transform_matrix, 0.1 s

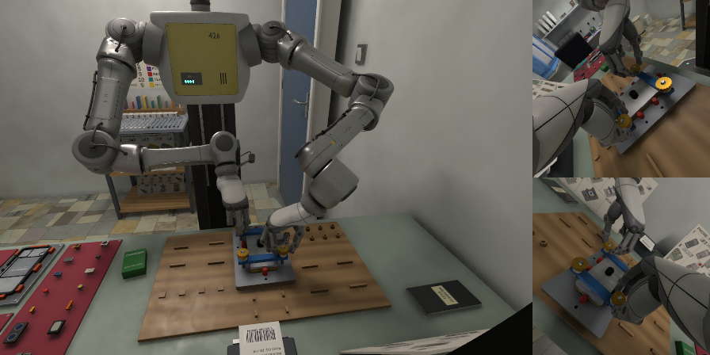R 465 83 79, 0 0 -100, 98 18 0, 27, tips 15 29 133, 26 71 135, 6 73 136, -11 43 69. L 576 187 78, 0 0 -100, 20 98 0, 25, tips 15 -29 134, 26 -70 135, 7 -70 134, -11 -45 65. Base. Camera 1088 64 544, -88 14 -45, 15 99 1
right matrix: -0.180 0.984 0.002 0.465 0.984 0.180 -0.002 0.083 -0.002 0.002 -1.000 0.079; gripper: 0.027; thumb: 0.015 0.029 0.133; index: 0.026 0.071 0.135; middle: 0.006 0.073 0.136; ring: -0.011 0.043 0.069
left matrix: -0.980 0.199 0.002 0.576 0.199 0.980 -0.001 0.187 -0.002 -0.001 -1.000 0.078; gripper: 0.025; thumb: 0.015 -0.029 0.134; index: 0.026 -0.070 0.135; middle: 0.007 -0.070 0.134; ring: -0.011 -0.045 0.065
base: 0.000 0.000 0.000

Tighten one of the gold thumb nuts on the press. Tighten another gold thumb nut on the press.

right matrix: -0.181 0.984 0.002 0.465 0.984 0.181 -0.001 0.083 -0.002 0.001 -1.000 0.079; gripper: 0.032; thumb: 0.015 0.027 0.134; index: 0.026 0.075 0.136; middle: 0.006 0.076 0.136; ring: -0.011 0.043 0.070
left matrix: -0.980 0.199 0.001 0.576 0.199 0.980 -0.001 0.186 -0.002 -0.001 -1.000 0.079; gripper: 0.022; thumb: 0.015 -0.032 0.134; middle: 0.006 -0.069 0.134
